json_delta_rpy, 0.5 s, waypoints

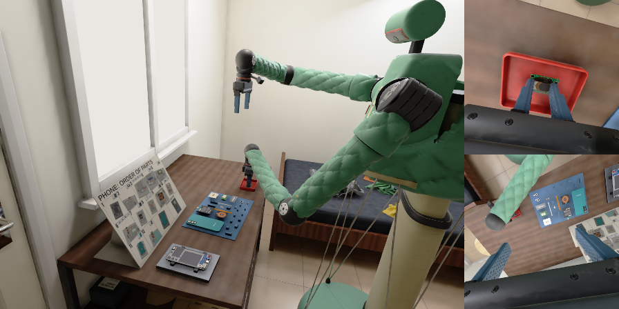R 681 79 504, 0 0 -100, 0 100 0, 110. L 681 -135 18, 0 0 -100, -19 98 0, 27. Camera 262 1160 720, 36 -86 -36, -91 -41 6

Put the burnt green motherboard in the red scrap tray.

{"right": {"position": {"x": 0.1, "y": -0.2, "z": 0.0}, "rotation": {"roll": -0.1, "pitch": 0.0, "yaw": 0.0}}, "left": {"position": {"x": 0.2, "y": -0.1, "z": -1.2}, "rotation": {"roll": -0.1, "pitch": -0.1, "yaw": 0.0}, "grip": 0.38}}
